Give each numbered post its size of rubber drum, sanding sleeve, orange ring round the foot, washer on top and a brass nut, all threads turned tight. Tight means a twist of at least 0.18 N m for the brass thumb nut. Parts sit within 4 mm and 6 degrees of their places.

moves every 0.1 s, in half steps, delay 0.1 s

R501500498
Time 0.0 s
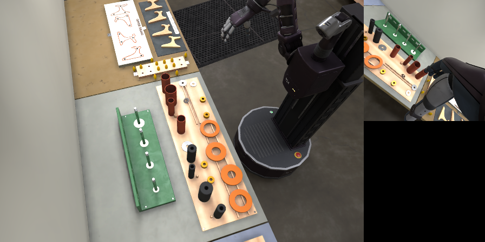C558 R560673450500600500405500469081t513490603i518589604m503590605r489590602l476588586e615657510

hold
Ri501500500r500491501l500498501
Rm501500500r500464495l502480506
Ri502500500m502500500r502446473l505455497
Rr502456456l506448473
Rl504466460
hold
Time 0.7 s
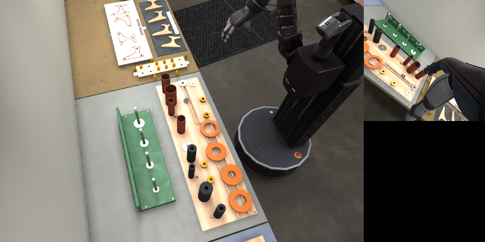C558 R560673450500600500405500469081t513490603i520589604m505590605r491534569l482535574e615657510

Rl500500488
Rr500500498l501500498
R501496498r500500498l501500498
R501490498e500490500
R501480498r500500498e501480502
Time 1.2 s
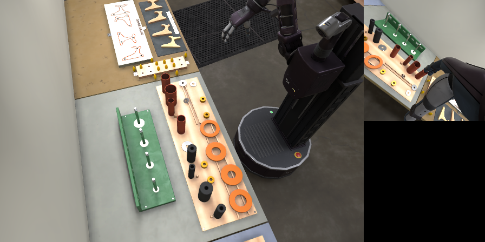C558 R560672450500600500405500469081t513489603i520589604m505590605r491533558l483532552e615656510

R502470499l500500499e501470502
R502462499e501462502
R501454498r500501499e500456500
R501446498e499454496
R501444498e500454494
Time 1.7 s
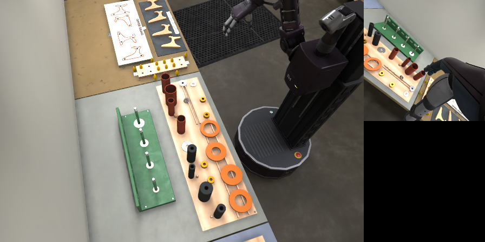C558 R560663450500600500405500469081t513489603i520589604m505590605r491533556l482532550e615646510

R501452498e501456498
R501456498e500456500
R501458498e501456502
R501456498e500456500
R501456498e501456502
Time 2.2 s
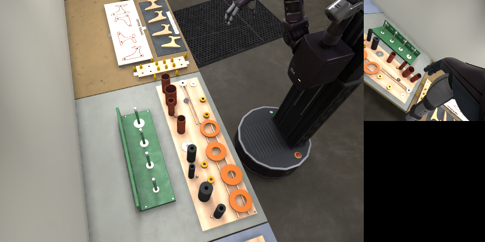C558 R560650450500600500405500469081t513489603i520589604m505590605r492534556l482532550e615634509

R503456497e501456502
R502454499e500454500
R502456499e501456502
R501454498e500456500
R501456498e498456501
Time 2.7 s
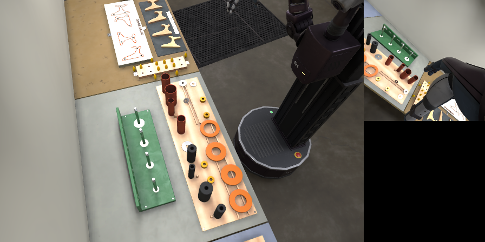C558 R560639450500600500405500469081t513489603i520589604m505590605r492534556l482532550e615623509

R501456498e500456500
R501456498e500456500
R501456498e500456500
R501456498e500456500
R501458498e499458502
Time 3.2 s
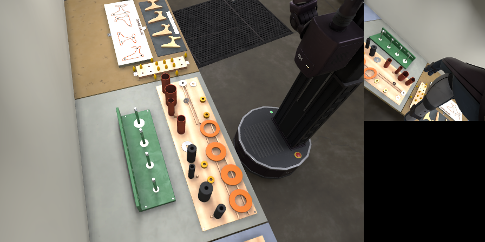C558 R560627450500600500405500469081t513489603i520589604m505590605r492534556l482532550e615612509

R501456498e501456502
R501456498e500456500
R503454497e500456500
R503456497e499456502
R501460498e499456504
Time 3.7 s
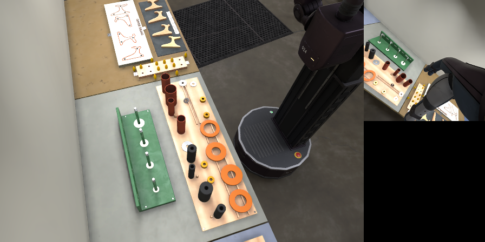C558 R560616450500600500405500469081t513489603i520589604m505590605r492534556l482532550e615600509

R501466498e500456506
R501474498e500464506
R501484498e501480504
hold
hold
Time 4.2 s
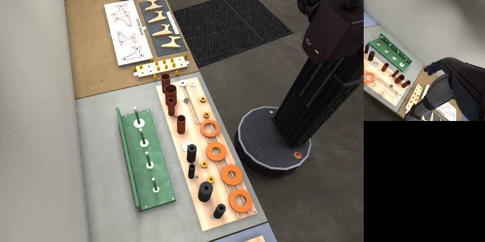C558 R560610450500600500405500469081t513489603i520589604m505590605r492534556l482532550e615593510

hold
B503502502
B508508507
B516515513
B523522520
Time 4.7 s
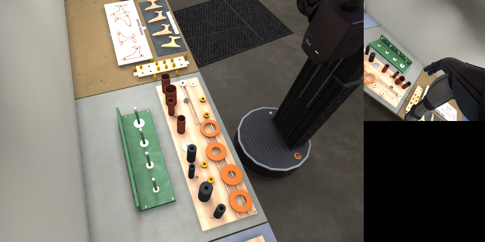C558 R559609445500600499406500467081t513489603i520589604m505590605r492534556l482532550e612593505

B530528525
B535534530
B540539534
B544543538
B546546540
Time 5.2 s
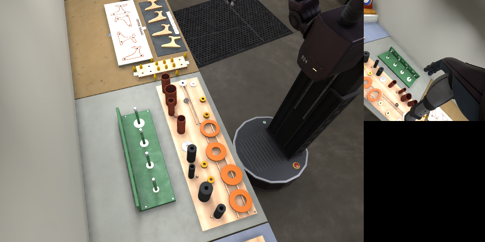C558 R549609405500600500410500456081t513489603i520589604m505590605r492534556l482532550e595593472

B547547541
B548547541
B547546540
B545544538
B542541536
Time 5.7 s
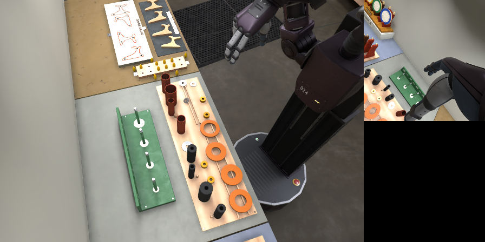C558 R544610353500600500418500442081t513489603i520589604m505590605r492534556l482532550e580593427

B538537533
B533532529
B527526523
B520519517
B513512511
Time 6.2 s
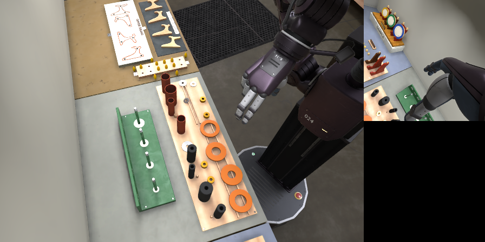C558 R546610320500600500424500435081t513489603i520589604m505590605r492534556l482532550e574593397

hold
hold
hold
hold
hold
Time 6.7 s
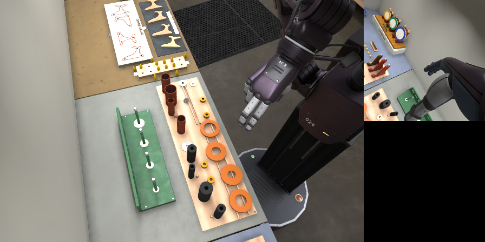C558 R546609319500600500425500434081t513489603i520589604m505590605r492534556l482532550e573593395

hold
hold
hold
R502496499t500504501i500495501m500495500
R499500498t500512501i500487501m500488500
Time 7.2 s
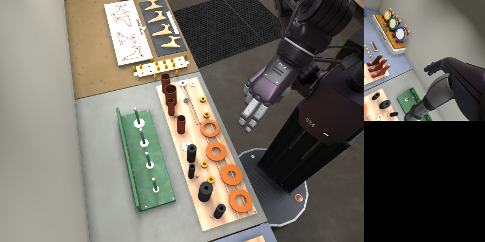C558 R546609318500600500425500434081t513490603i520588605m505589605r492534556l482532550e573593395

R494532495t500511501i500493501m500488500
R491570496t500506500i500496500m500495500
R487598498t500502500e459522531
R485610498t500511501i500493500m500495500r500500499l500501499e443534525
R487612498t500502500i500497500m500497500l500501500e432542518
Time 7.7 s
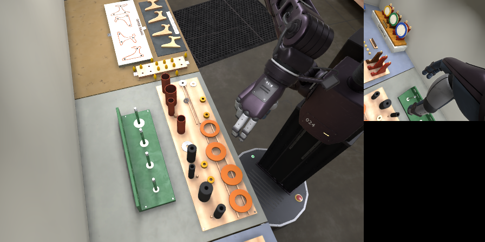C558 R543627318500600500425500434063t513502605i520578606m505578605r492534556l482532550e565597400

R486612496t500513500i500495501m500494500l500500499e432548511
R486610496t500496499i500501500m500501500l500500501e442546507
R487612498m500501500e446548501
R487610498e449548498
R487612498t500497500e454546493
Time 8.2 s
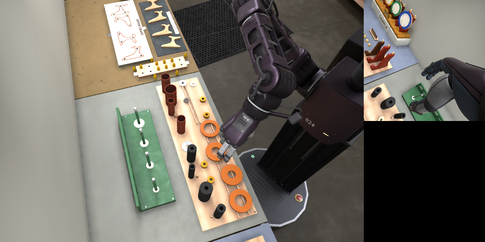C558 R539656318500600500425500434060t513503604i520576606m505576605r492534555l482533550e550610401

R487612498e451554489
R487612498e454554486
R485612498e460554483
R485612498e458564483
R487610498e459570481
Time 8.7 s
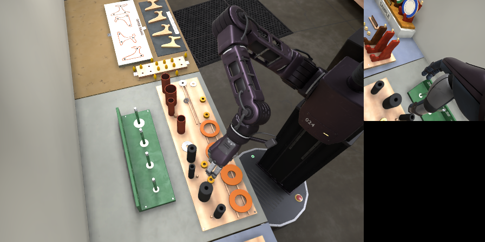C558 R534685317500600500425500434061t513503605i520576606m505576605r492534555l482533550e539624397

R487612498e460578483
R487612498e464582483
R487608498e472576481
R487602500e476576488
R489590499e481574491
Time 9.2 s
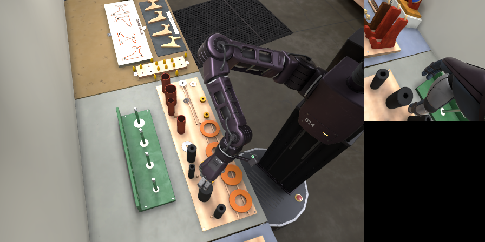C558 R530714317500600500425500434061t513503605i520576606m505576605r492534555l482533550e530643393

R494568500e488558493
R498542499
R502520499
hold
hold
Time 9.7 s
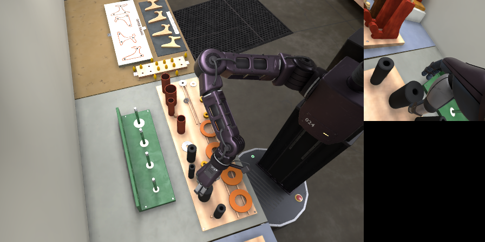C558 R529725317500600500425500434061t513503605i520576606m505576605r492534555l482533550e528652391

hold
hold
hold
R504498499
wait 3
R502512501
R501526502t500505500i500496500m500495500
R501536502
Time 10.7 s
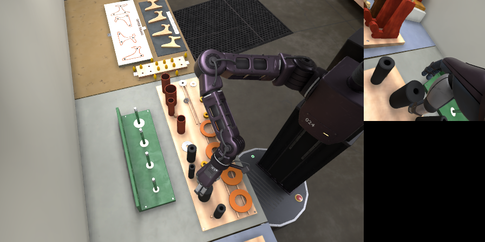C558 R529727317500600500425500434059t513503605i520575606m505575605r492534555l482533550e528653391

R500540500t500505500m500495500
R502536499t500504500i500496500m500495500
R504526499t500504500m500495500
R504512499t500504500i500496500m500495500
Rt500504500i500496500m501500500
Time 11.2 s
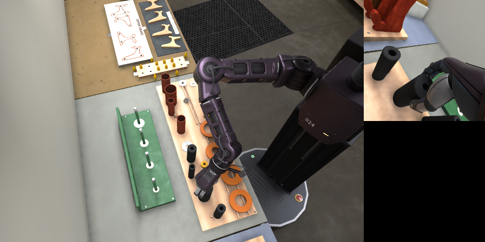C558 R529734317500600500425500434046t513510605i520569606m505568605r492534555l482533550e528659390

Rt500499500i500496500m500501500
Rt500501500i500500499m500499500
Rt500507499i500497499m500495499l500500499
Rt501515498i499494499m500492498r500500498l501500498
Rt501519497i499491499m500490498
R502488499r500500497l501500498
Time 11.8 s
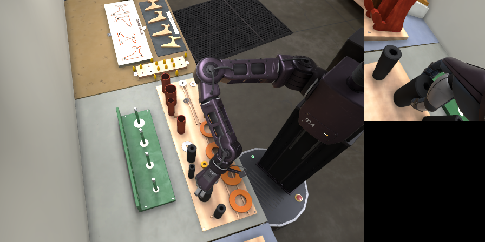C558 R529735317500600500425500434042t513512604i520567605m505567605r492534554l482533549e528659390

R502466499t501518497i499490499m500489498l501500498e502472506
R500436500r500500498
R502406501r500500498l500500498
R498390507r500500498l500500498
R489390518e513438546
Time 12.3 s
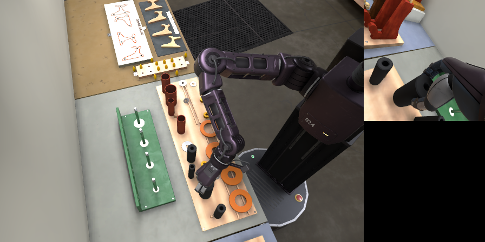C558 R529718317500600500425500434041t513512604i520566605m506566605r492534551l482533546e529648394

R469408538i500492499m499491498r500500498l500500498e515454564
R450432558e514478583
R436452575
R432468580e514528598
R428478583i499492499m500491498r500501499l500501499
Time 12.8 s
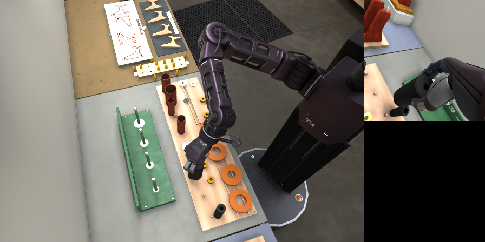C558 R515702333500600499425500434041t513512604i520566605m505566605r492533549l482533544e533645415

R427486586
R428488583
R430490583
R427490586r500501499l500501499
R427490586
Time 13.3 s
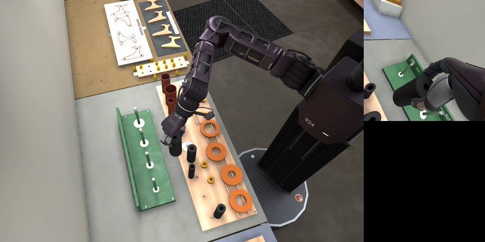C558 R496699355501600500425500434041t513512604i520566605m505566605r492535548l482534543e539653433

R427490586
R428488583
R428490583e511502516
R428490583
R427490586
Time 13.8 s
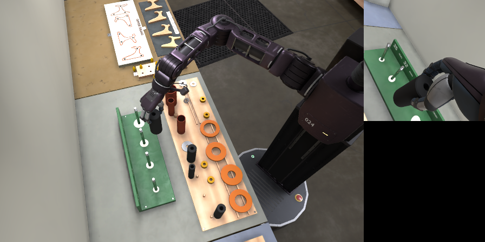C558 R477697377501600499425500434041t513512604i520566605m505566605r492535547l482535543e542656439

R429494585
R430496581
R436500573
R450504558
R469510538
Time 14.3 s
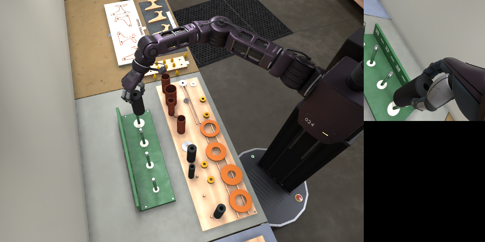C558 R460698397501600499425500434041t513512604i520566605m505566605r492535547l482535543e539656435

R485508519
R496504507
hold
hold
hold
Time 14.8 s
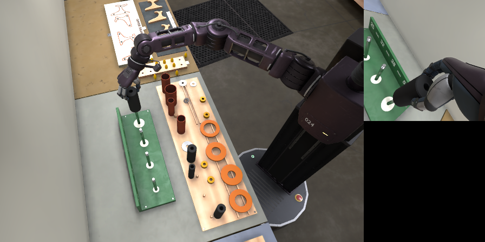C558 R458699400500600500425500434041t513512604i520566605m505566605r492535547l482535543e538656433

hold
hold
R506496498
hold
hold
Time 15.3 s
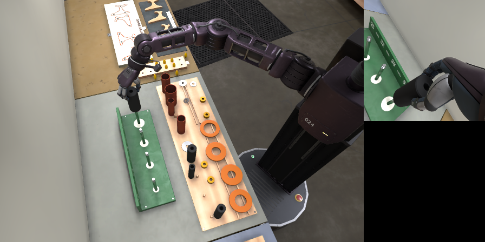C558 R458699400500600500425500434041t513512604i520566605m505566605r492535547l482535543e538656433

hold
hold
R503498497502500501500
R503502497
R504506499
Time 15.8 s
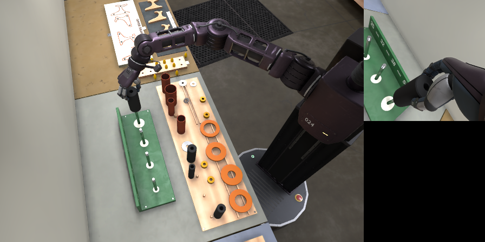C558 R458700400500600501425500434041t513512604i520566605m505566605r492535547l482535543e538656433

R504508499
R504508499
R506508498
R506506498
hold
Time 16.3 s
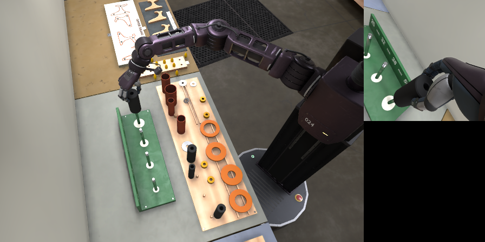C558 R458703400500600501425501434041t513512604i520566605m505566605r492535547l482535543e538657434

hold
hold
R502512499
R502532499
R504554499
R504566499
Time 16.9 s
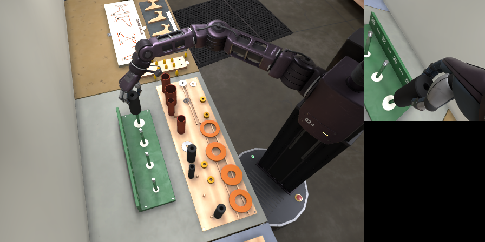C558 R458707400500600501425500434041t513512604i520566605m505566605r492535547l482535543e538659433

R504574501e495520491
R504574501e492518488
R504568499
R504558499
R504540499
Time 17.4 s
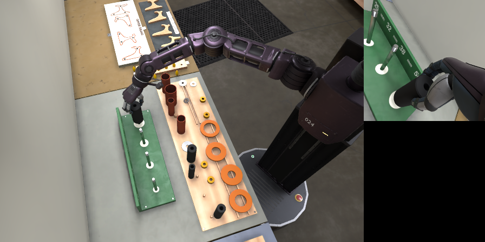C558 R458726400500600501425501434041t512513604i520566605m505566605r492535547l482535543e536665430

R504526499
R504510499501502502500
hold
hold
hold
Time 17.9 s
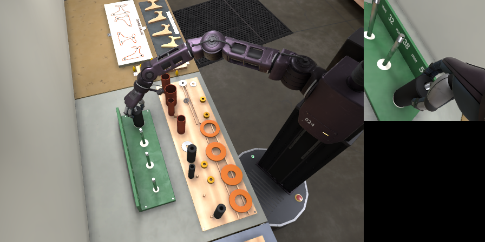C558 R458731400499600501424500435041t512513604i520566605m505566605r492535547l482535543e536666430

Rt501509499i499496500m500495499
Rt500501500i500500501m500500501
R504498499t500498500i500502500m500502500
Rt500496500i500504500m500504500
Rt500492500i500508499m500508499r500500501l500500501
R504498499t501492500m500508500r500499505l501498504
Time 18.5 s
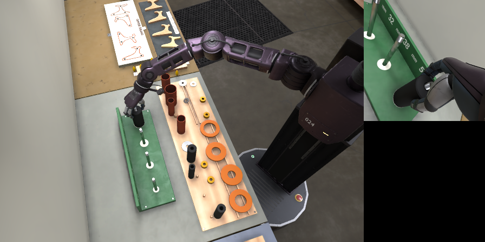C558 R458731400499600501424500435050t512508605i520571605m505571606r492535547l482535543e536666430

Rt500495500m500504500r500500504l500499503
Ri500501500r500499503l501499505
Rr500500502
Rt500501500l500499503
Rr500500502
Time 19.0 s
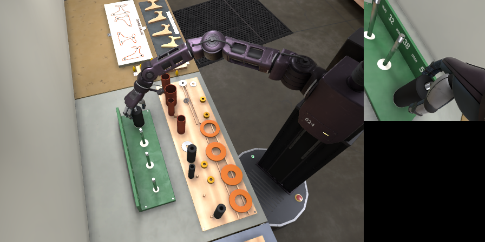C558 R458731400499600501424500435059t512503605i520575605m505575606r492534553l482533549e536666430

Rl500500501
Rr500500502
R504496499
R504478499l500500501
R506460498t500505500i500495500m500495500r500500501
R519452486
R536458473t500502500i500498500m500499499
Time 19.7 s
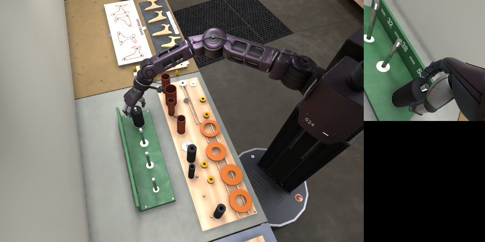C558 R459725399499600501424500435052t512507605i520571605m505572606r492534555l482533550e537664433

R560470457t501508500i500495500m500496499r500500499l500500499
R580480445t500503500i500498500m500498500r499500500
R592490438t501510499i500494500m500494500r500500499l500500498
R593496433t500497500i500502500m500501500r500500501l501500500
R591498434
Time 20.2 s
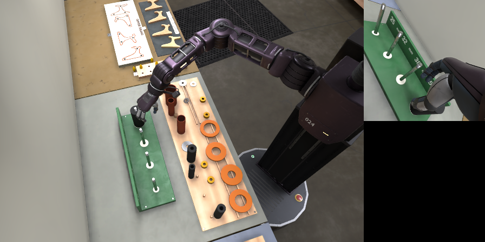C558 R478721385499600501424500435040t513514604i520567605m505568605r492534555l482533549e545663443

R589500434498498499500
R591502434l500500501
R591504434
R592504436499500498500
R588506437
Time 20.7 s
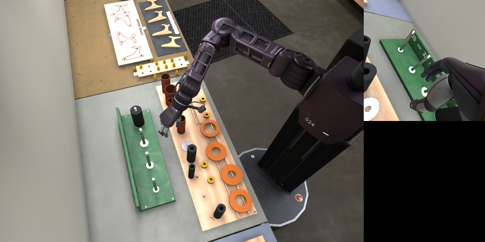C558 R500721369499600501425499434049t513509605i520570605m505571605r492534556l482533550e545664444

R583506440
R572508448
R553508462
R534508475
R517506487
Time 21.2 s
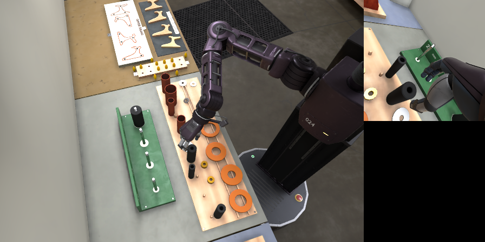C558 R516723357499600500425500434049t513509605i520570605m505571605r492534556l482533550e541663438

hold
R502500499
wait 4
R499500498
hold
hold
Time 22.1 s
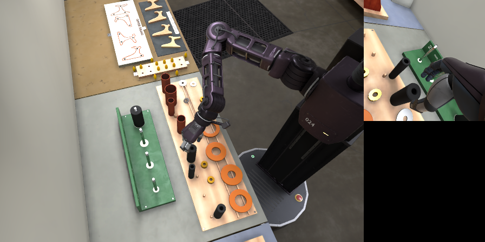C558 R517724357500600500425500434049t513509605i520570605m505571605r492534556l482533550e540663438

R502500499
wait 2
R502514499
R502528499t500505500i500494500m500495500
R501538498
R501540498t500505500
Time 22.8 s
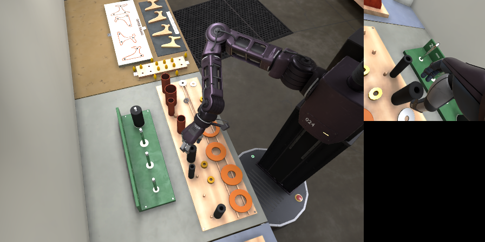C558 R517729357500600500425500434042t513512605i520566605m505567605r492534556l482533550e540664437

R502536499t500504500i500495500m500496500
R502528499t500504500i500496500m500496500
R502516499t500504500i500496500m500496500
Rt500504500i500501500m500496500
Rt500499500m500496500
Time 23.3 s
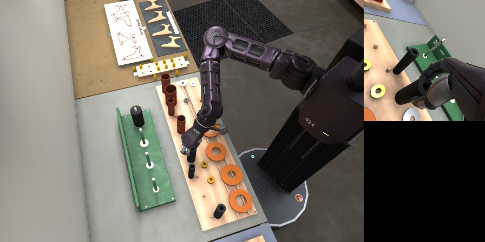C558 R516735357499600500425500434034t513516605i520562605m505562605r492534556l482533550e539666435

Rt500503499i500499500m500499500
Rt501510498i500494499m500497499r500500498l500500499
Rt501514497i499493499m500495498l500500498
Rt500511498i499495499m500496499r500500497l501500498
R501488498t500512498i499494499m500495499l501500498
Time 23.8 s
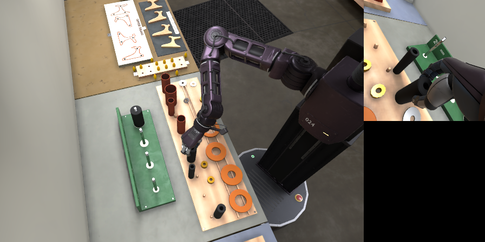C558 R517735357500600500425500434031t513517604i520562605m505561605r492534554l482533549e539666435

R501468498r500500498l501500498
R492448502r500500498l500500498
R477438507r500500498l500500498
R454436513t501513497i499493499m500494498r500500498l500500498
R431434522t501515497i499492499m500493498r500500498
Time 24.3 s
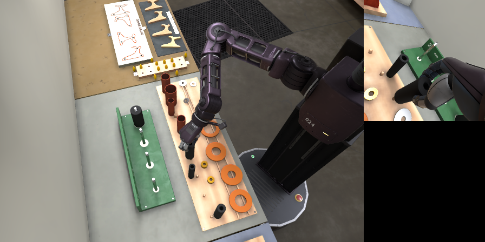C558 R512723358500600500425500434031t512518604i520562605m505561605r492534551l482533546e541663439

R416432527t502517496i499491498m500492497r500500498l500500498
R412432528r499500498
R412432528500500500500t501518496i499490498m500491497l500501499
R412434528r500501499l500501499e494478485
R410436528
